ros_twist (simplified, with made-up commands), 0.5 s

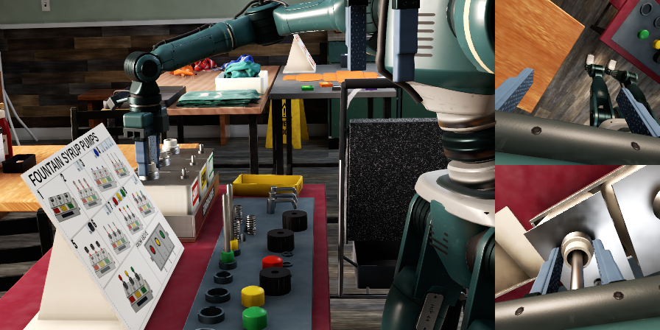R 481 -437 136, 0 0 -100, -57 -82 0, 40. L 321 340 410, 0 0 -100, 0 -100 0, 110. Base. Camera 679 1116 499, -25 -94 -23, -96 26 -3

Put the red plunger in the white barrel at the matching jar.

right_twist: {linear: {x: 0.000, y: 0.000, z: 0.001}, angular: {x: 0.00, y: 0.00, z: 1.45}}
right_gripper: {position: 0.053}
left_twist: {linear: {x: 0.000, y: 0.000, z: 0.000}, angular: {x: 0.00, y: 0.00, z: 0.00}}
left_gripper: {position: 0.110}
cmd_vel: {linear: {x: 0.000, y: 0.000}, angular: {z: 0.000}}
